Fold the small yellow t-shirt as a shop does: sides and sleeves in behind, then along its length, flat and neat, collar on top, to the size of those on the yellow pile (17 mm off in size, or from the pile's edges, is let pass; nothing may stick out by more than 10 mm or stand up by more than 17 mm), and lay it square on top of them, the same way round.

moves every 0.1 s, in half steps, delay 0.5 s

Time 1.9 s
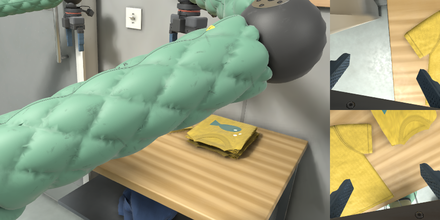C522 R517553475500600500560500420110e536515351 L408567577500600500560500420110e290538540

R499498496 L499496496
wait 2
Re500504514 L499498498e509492503
Re502500513 Le509488503
R499498498e503498515 Le508486504
Re503498512
Re503498512 Le508484504
Re503496512 Le508482504
Re506494513 Le508480504
Re506492513 Le508478504
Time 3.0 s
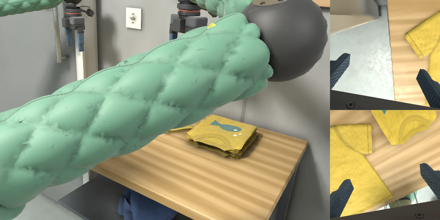C522 R517553475500600500560500420110e537514351 L408567577500600500560500420110e290537540

Re505490511 Le508476504
Re505490511 Le508474504
Re506488513 Le508472504
Re506486513 Le508468504
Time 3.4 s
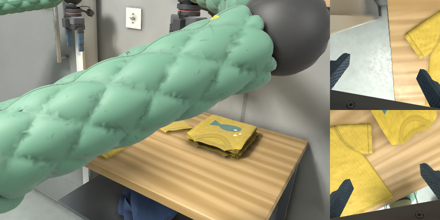C522 R517553476500600500560500420110e538512351 L408568577500600500560500420110e289535540

Re506486513 Le508468504
Re506486513 Le508468504
Re506484513 Le509466506
Re507484514 Le509464506
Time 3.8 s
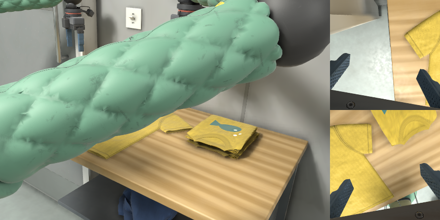C522 R517553475500600500560500420110e539508351 L408568577500600500560500420110e288530540

R499500496e507484514 Le509462506
Re506482513 Le511460505
Re504482514 Le511460505
Re506486516 Le512462507
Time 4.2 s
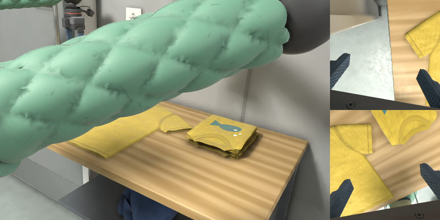C522 R517553475500600500560500420110e540503350 L408568577500600500560500420110e287525541

Re506484516 Le512460507
Re506484516 Le513458506
Re506484516 Le513458506
Re504484517 Le514458507
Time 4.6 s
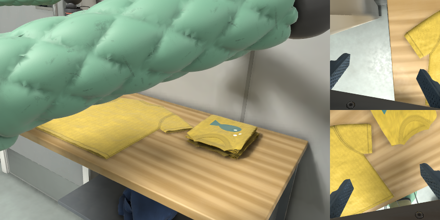C522 R517553475500600500560500420110e541498350 L408568577500600500560500420110e287518541

Re504484517 Le514458507
Re504484517 Le516458506
Re504482517 Le517456508
Re504484517 Le517456508
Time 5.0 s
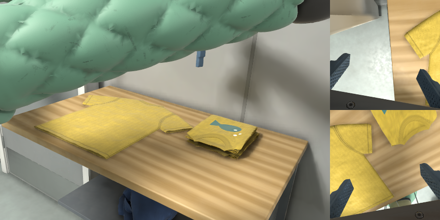C522 R517553475500600500560500420110e543494351 L408568577500600500560500420110e286511541

Re504482517 Le518454509
Re502482518 Le520452508
Re502484518 Le520452508
Re502486518 Le521454510
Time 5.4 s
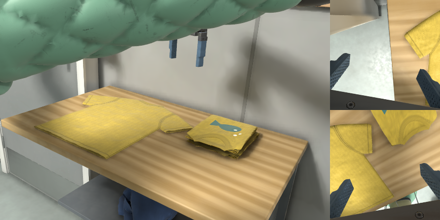C522 R517553475500600500560500420110e544489351 L408568577500600500560500420110e287504541

Re502484518 Le523452509
Re502482518 Le524450511
Re501484519 Le524452511
Re499486517 Le524458511
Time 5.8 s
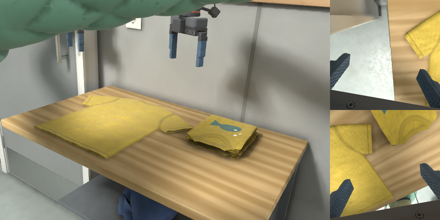C522 R517553475500600500560500420110e545484352 L408568577500600500560500420110e287495542

Re499490517 Le524462511
R499496496e499494517 Le524466511
R499494498e499492517 Le525466509
Re499494517 Le525470509
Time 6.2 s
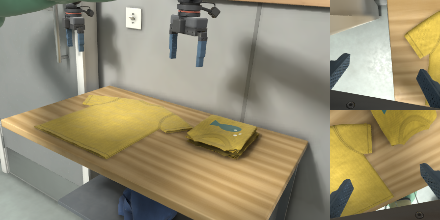C522 R518553475500600500560500420110e545479353 L408568577500600500560500420110e288487542

hold
Re498498516 Le523474509
R499496496 L499494496
Re498496516 Le523476509
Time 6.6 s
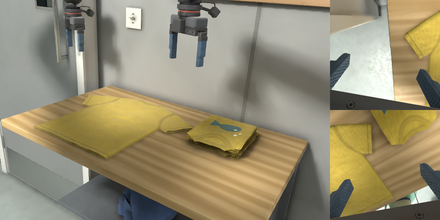C522 R517553475500600500560500420110e546475353 L408568577500600500560500420110e289481543

hold
hold
hold
hold
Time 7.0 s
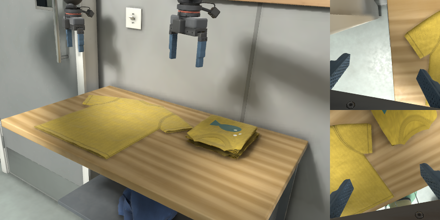C522 R517553476500600500560500420110e546473354 L409567577500600500560500420110e290477543

hold
hold
L501494497
L508494497 B500500502
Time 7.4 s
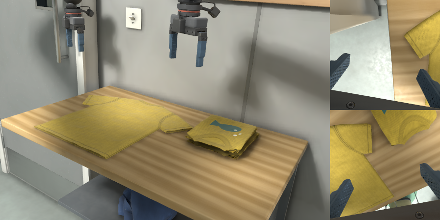C522 R517553475500600500560500420110e546472354 L408568577500600500560500420110e290477544

L515496497500502500500 B499499505
L522496497500504500500e546474515 B498498508
L529494497500504500500 B497497510
L538492497502506499500 B497497512
L544496495502506499500 B497497514
L552496496500506500500 B497496516
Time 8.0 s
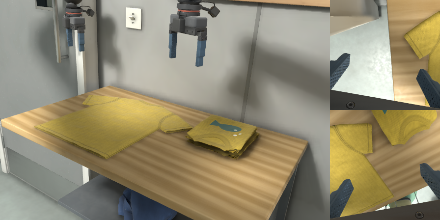C522 R517553476500600500561500421110e546472355 L409568577500600500560500420110e291476544

L557498498500508500500 B496495519
L563496497500508500500 B495495521
L566494495500508500500e589476523 B495495521
L570494494500510500500 B495495522
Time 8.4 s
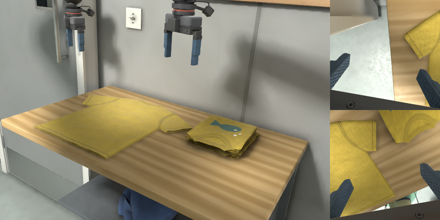C522 R513553479500600500563500423110e546472359 L409567577500600500560500420110e293471542

L572494496502510499500 B495494524
L574496496500510500500 B494494525
L576496496500510500500 B494494525
L577496495500510500500e596494521 B494494525
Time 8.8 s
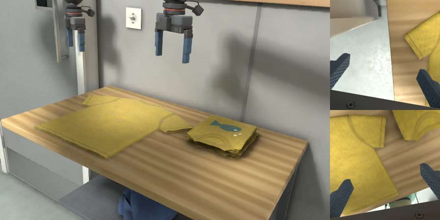C522 R505553485500600500568500426110e546472367 L409568577500600500560500420110e296467539

L575496495502510499500e594492519 B495494524
L575494497502510499500e593496519 B495494524
L569494496500508500500e585504518 B495494523
L565496496500508500500e581506516 B495495521
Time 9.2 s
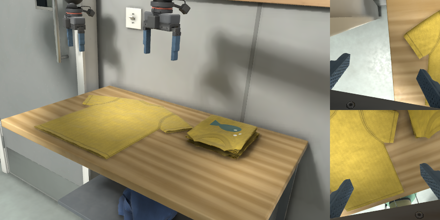C522 R496553491500600500573500431110e544472376 L409567577500600499560500420110e298465535

L563496496502508499500e578508516 B495495520
L556494497502508499500e573508515 B496496518
L549494496500506500500e566512514 B496496517
L543496497500506500500e561512512 B497496514
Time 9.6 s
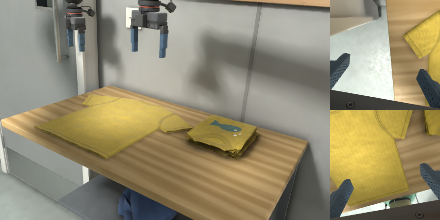C522 R487553497500600500577500436110e543472385 L409567577500600500560500420110e301462531

L535498498e554512511 B497497512
L530496495500504500500e547510509 B498498510
L520496496 B499498507
L512494497 B499499504
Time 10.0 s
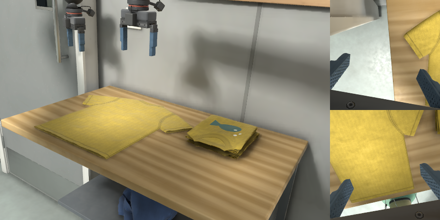C522 R479553500500600500581500441110e541472392 L409567577500600500560500420110e302462527

L505496496
hold
hold
hold
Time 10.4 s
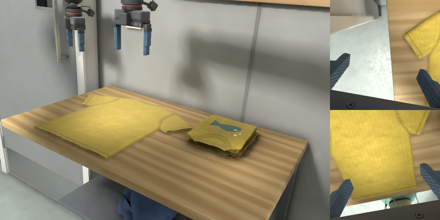C522 R474553502500600500582500443110e540472396 L409567577500600500560500420110e303462525

hold
E490508
E465527
E436550
E418565
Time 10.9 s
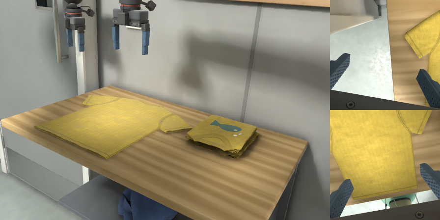C522 R474553502500600500582500443110e539472396 L409567577500600500560500420110e303462524

E421563
E445544
hold
hold
hold
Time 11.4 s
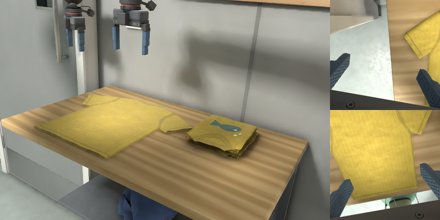C522 R474553502500600500582500443110e539472396 L409567577500600500560500420110e303462524

hold
hold
hold
hold
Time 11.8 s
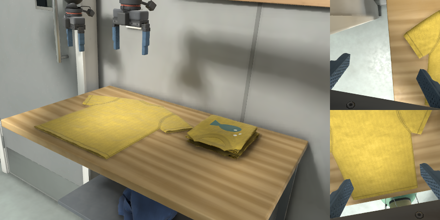C522 R474553502500600500582500443110e539472396 L409567577500600500560500420110e303462524

R498498497
R492500496500504503500
R484502495500508507500
R475502497501510512500e494512512
R465504497499514516500e491512517
R453504498499518518500e492518516
R445506497497524522500e490524520
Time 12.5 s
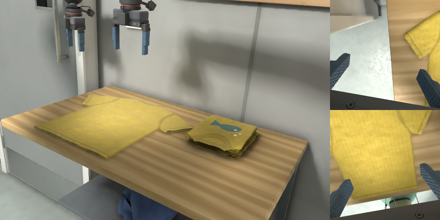C522 R473553502500600500582500443110e539472396 L409567577500600500560500420110e303462524

R436504496497528525500e492520516
R431502495495532529500e492522516
R422502497493536533500e490528520
R419496499488540537500e490530520
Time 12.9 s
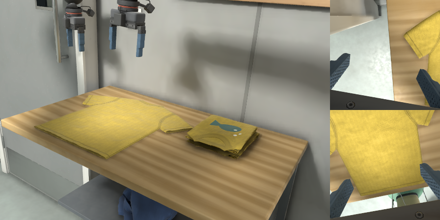C522 R468554502491600500577507436110e539473397 L409567577500600500560500420110e303462524

R412492500485544539500e490534520
R407488501482548542500e489534521
R404482503476552544500e489536521
R406476506471554548500e489540521
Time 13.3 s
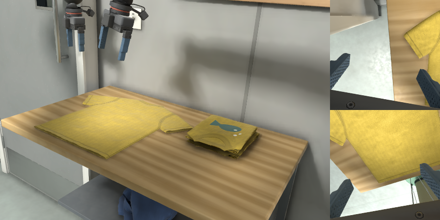C522 R454556502473596500559517421110e538475399 L409568577500600500560500420110e303462524

R409472509467556548500e487544523
R411468513459560552500e489540519
R413464519452562552500e487542520
R424460523447562553500e487548520
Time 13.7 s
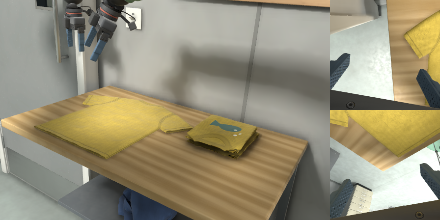C522 R435554503447585503525519405110e537479402 L409568577500600500560500420110e303462524

R428460528441564555500e487552520
R442462532437562553500e486548518 Le522506506
R451472538431562555500e486552518
R462472542427562559500e485548519
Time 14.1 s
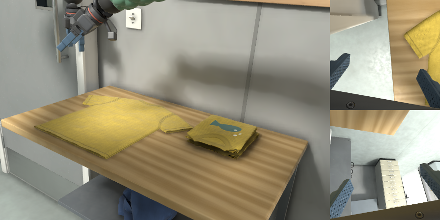C522 R417549506424564510482493402110e535483404 L409568577500600500560500420110e303463524

R470482543424562558500e487550515
R477494543419560559500
R486500544417560559500
R494520542417560559500
